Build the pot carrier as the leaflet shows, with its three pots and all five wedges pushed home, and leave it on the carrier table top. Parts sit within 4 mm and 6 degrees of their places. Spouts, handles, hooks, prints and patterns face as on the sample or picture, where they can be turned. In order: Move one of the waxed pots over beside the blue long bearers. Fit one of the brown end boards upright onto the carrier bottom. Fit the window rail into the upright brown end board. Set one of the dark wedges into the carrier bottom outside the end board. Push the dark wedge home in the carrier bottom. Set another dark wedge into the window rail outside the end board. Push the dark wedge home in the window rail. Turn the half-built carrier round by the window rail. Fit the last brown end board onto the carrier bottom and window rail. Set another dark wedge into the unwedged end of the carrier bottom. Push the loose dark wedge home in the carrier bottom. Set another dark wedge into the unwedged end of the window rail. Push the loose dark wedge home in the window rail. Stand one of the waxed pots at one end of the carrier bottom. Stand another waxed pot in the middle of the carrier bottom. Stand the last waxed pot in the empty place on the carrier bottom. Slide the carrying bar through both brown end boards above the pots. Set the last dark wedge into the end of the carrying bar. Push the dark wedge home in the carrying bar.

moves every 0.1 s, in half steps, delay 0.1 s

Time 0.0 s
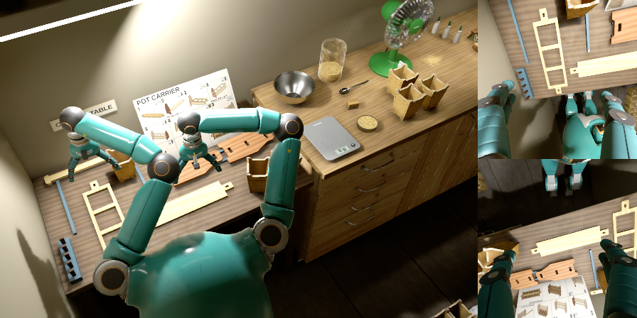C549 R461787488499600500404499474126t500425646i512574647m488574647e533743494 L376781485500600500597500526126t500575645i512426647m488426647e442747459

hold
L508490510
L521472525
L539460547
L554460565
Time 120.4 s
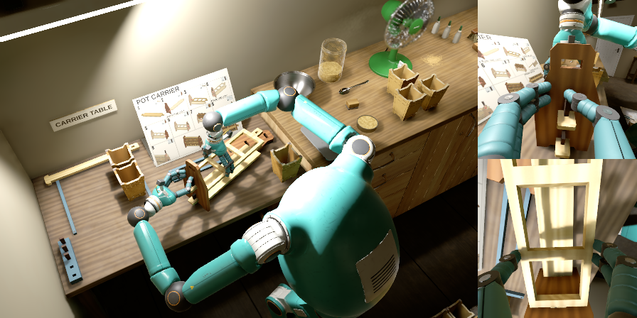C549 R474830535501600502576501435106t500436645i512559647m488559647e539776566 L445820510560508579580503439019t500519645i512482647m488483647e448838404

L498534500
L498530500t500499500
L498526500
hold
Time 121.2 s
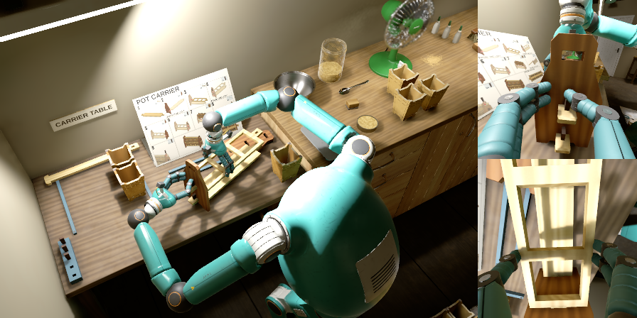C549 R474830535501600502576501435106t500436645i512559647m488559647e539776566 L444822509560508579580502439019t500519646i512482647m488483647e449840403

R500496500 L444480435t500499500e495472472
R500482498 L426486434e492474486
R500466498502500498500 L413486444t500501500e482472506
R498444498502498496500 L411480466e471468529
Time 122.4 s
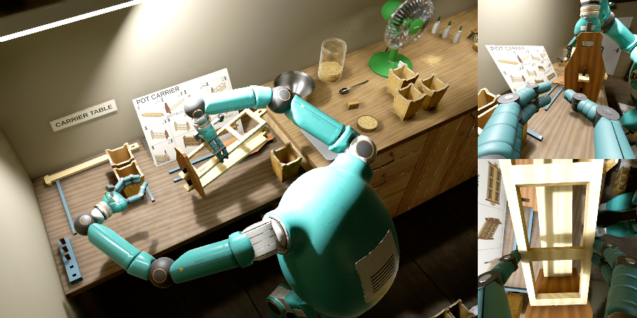C549 R471803531519598510562496422106t500436645i512559647m488559647e531759545 L407808495560509579580503439019t500519645i512482647m488483647e437821415

R498488492510536498500e491498472 L498502500502500500500
R498490492510534500500e491496474
R498488492510534500500
R500492494510536500500
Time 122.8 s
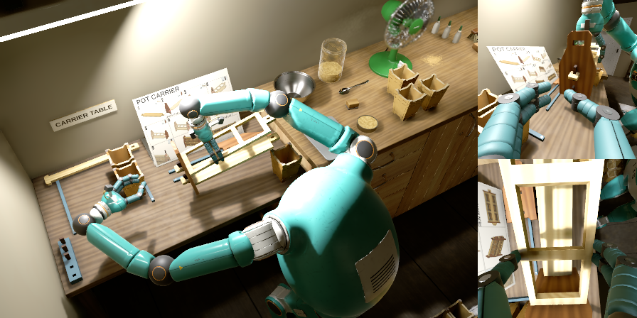C549 R470801530523597511539501408106t500436645i512559647m488559647e528758538 L406808495560508579579503439019t500519645i512482647m488483647e436820417

R500494494510536502500
R500494494508534504500
R500494494508534504500
R500496494508536502500
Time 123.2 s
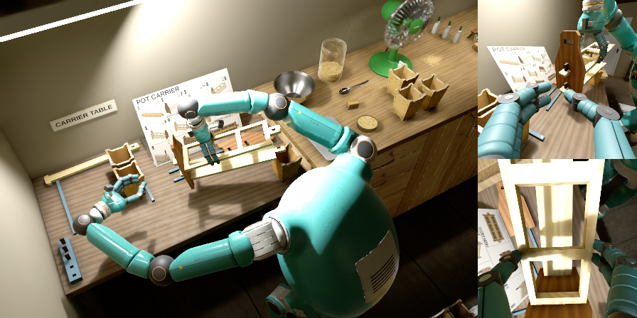C549 R470800528525596511513508401106t500436645i512559647m488559647e527758535 L406808496560508579579503439019t500519645i512482647m488483647e436820417

R502498494510536502500
R502498496510534504500
R502498496508534506500e504490502
R502498496508536506500
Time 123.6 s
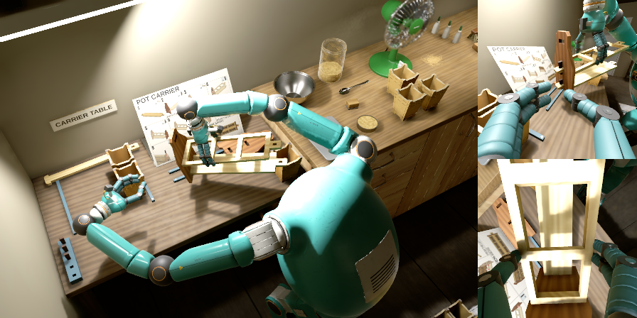C549 R471800527526596511486515402106t500436645i512559647m488559647e527758534 L406808495560508579580503439019t500519645i512482647m488483647e436820417

R502500496508536504500 L500500500
R502500496506536504500
R504502496506534506500
R504502498508534506500
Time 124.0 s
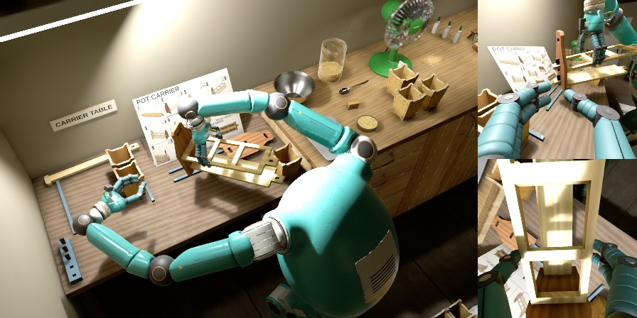C549 R471800526526596508459518411106t500436645i512559647m488559647e527757535 L406808495560508579580503439019t500519645i512482647m488483647e436820417

R504502498508536506500e508488508
R504500496506536506500
R504500498506536506500
R504504498506536506500
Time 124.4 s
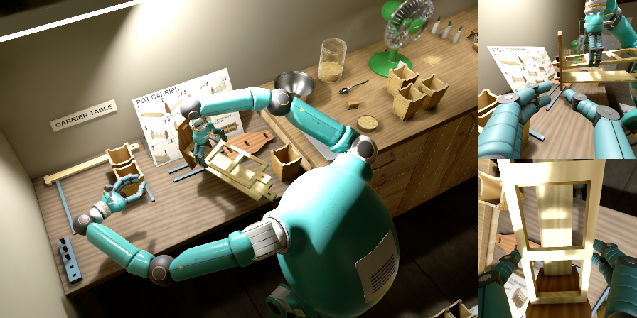C549 R472801526524597507436520426106t500437645i512559647m488559647e529755538 L406808495560508579580503439019t500519645i512482647m488483647e436820417

R504504498506536506500
R506502498506534506500e512486510
R506502498506534506500
R506504498506536506500
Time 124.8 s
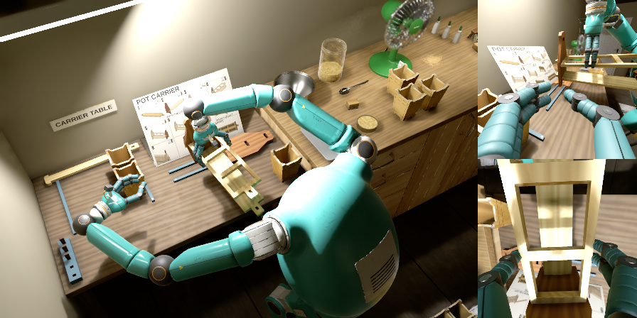C549 R473802525521598505418520446106t500437645i512559647m488559647e531753540 L406808496560508579580503439019t500519645i512482647m488483647e436820417

R506504500504536506500
R506504500504536508500
R506506500504536506500
R506506500504536506500
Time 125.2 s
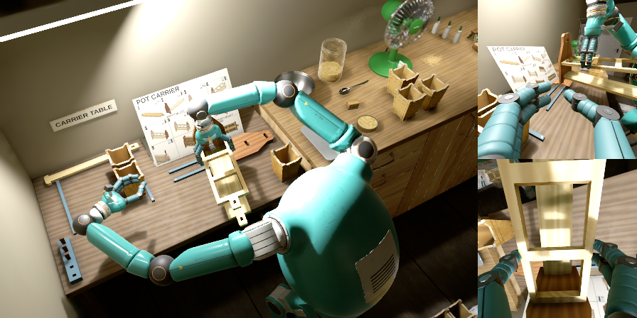C549 R474804525517599503406517472106t500437645i512559647m488559647e534751544 L406808496560508579580503439019t500519645i512482647m488483647e436820417

R506506500504536506500
R508506500504536506500
R508506500502536506500
R508506502502536506500
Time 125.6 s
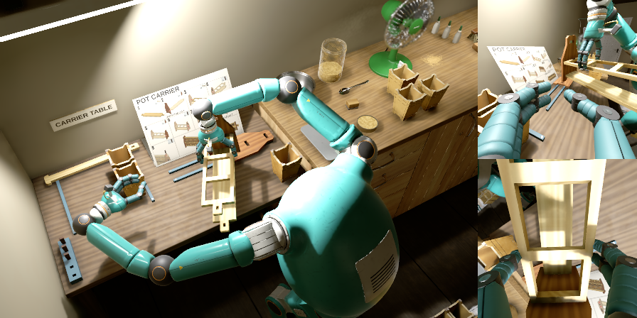C549 R475806525513599501401513499106t500437645i512559647m488559647e537750547 L406808496560508579580503439019t500519645i512482647m488483647e436820417

R508508502502536506500
R508510502502536506500e516486510
R508510500502536506500e516484506
R508508502502536506500e516486508
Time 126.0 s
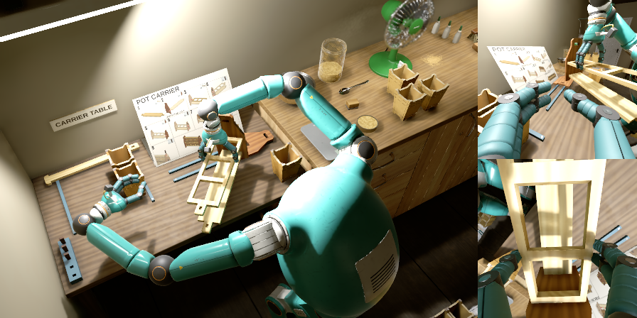C549 R477809525509600499404509526106t500437645i512559647m488559647e541748550 L406808496560508579580503439019t500519645i512482647m488483647e436820417

R510510502502536504500e516488510
R510512504502536504500e514488508
R508514502502536504500e516490508
R508516502500536504500e514492508
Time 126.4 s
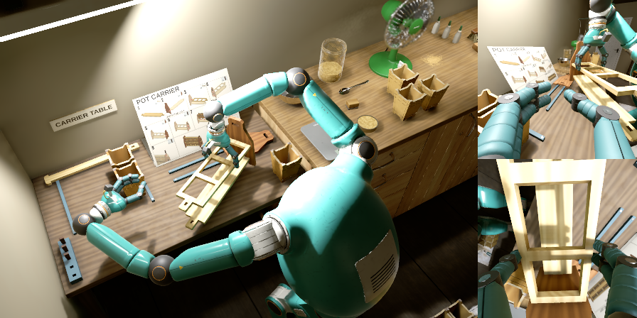C549 R479812526504600498415505552106t500437645i512559647m488559647e544745552 L406808496560508579580503439019t500519645i512482647m488483647e436820417

R508516504500534504500e514490506
R508518504500532504500
R506522502502528502500e504506512
R504524500502520500500e498518516
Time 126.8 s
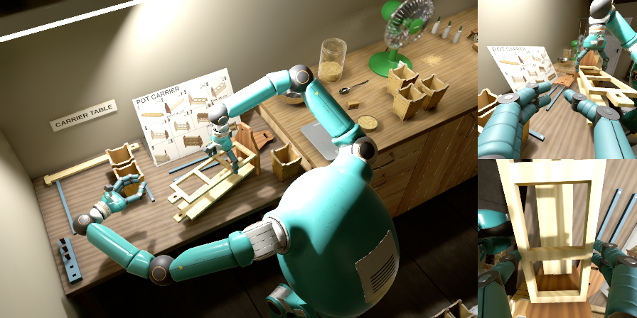C549 R480816526501600497430502572106t500437645i512559647m488559647e547743554 L406808496560508579580503439019t500519645i512482647m488483647e436820417

R502526500500514500500e496516512
R500516500
hold
hold
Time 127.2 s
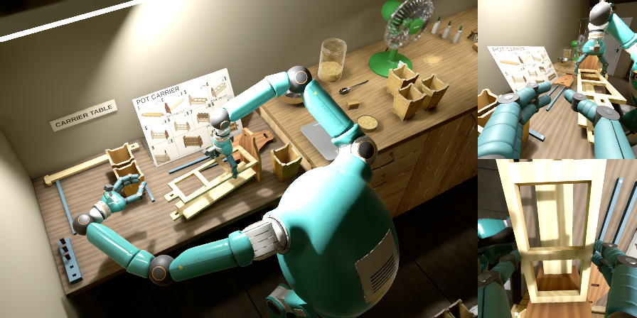C549 R480821526500600497437502578106t500437645i512559647m488559647e546746556 L406808496560508579580503439019t500519645i512482647m488483647e436820417

hold
R500510500
R502520500
R502514500
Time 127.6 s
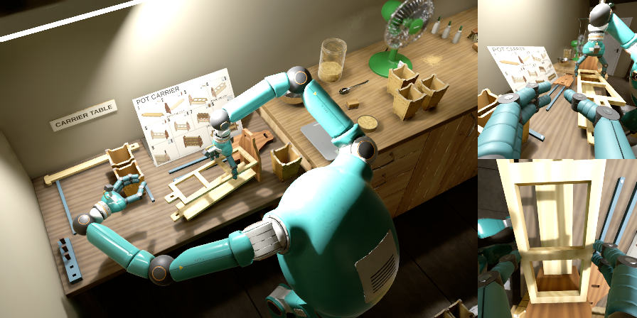C549 R481823526500600497437502577106t500437645i512559647m488559647e546747556 L406808495560508579580503439019t500519645i512482647m488483647e436820417

hold
hold
hold
R500498500
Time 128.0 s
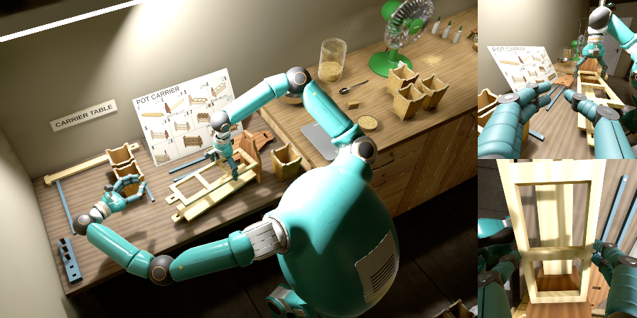C549 R481824526500600497437502577106t500437645i512559647m488559647e546748557 L406808495560508579580503439019t500519645i512482647m488483647e436820417

hold
R500500500
R500508498504500496500
R500518498506500494500
R500520498506500494500
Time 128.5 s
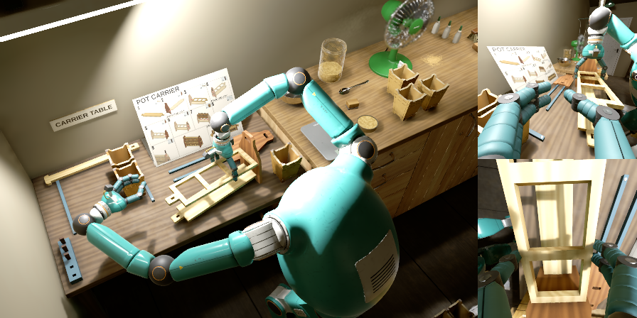C549 R481825526501600498437502577106t500437645i512559647m488559647e545748556 L406808496560508579580503439019t500519645i512482647m488483647e436820417

R500518500506500494500
R498514500506500494500
R498512498506500494500
R496516496508500490500
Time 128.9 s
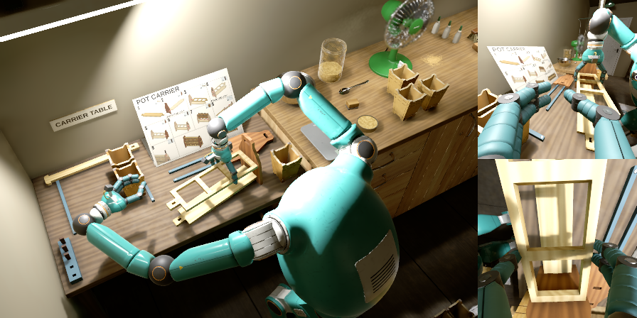C549 R480829526506600502437502577106t500436645i512559647m488559647e541750554 L406808496560508579580503439019t500519645i512482647m488483647e436820417

R494518494510500488500
R494514494510500490500
R496512496508500492500
Re490502484
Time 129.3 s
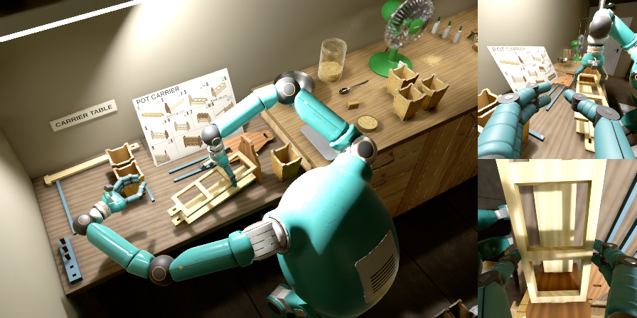C549 R479833525513599508437502578106t500436645i512559647m488559647e536753549 L406808496560508579580503439019t500519645i512482647m488483647e436820417

R500502498
hold
L500500500
R500500500t500529502i500479501m500478501
Rt500510502i500493501m500493501
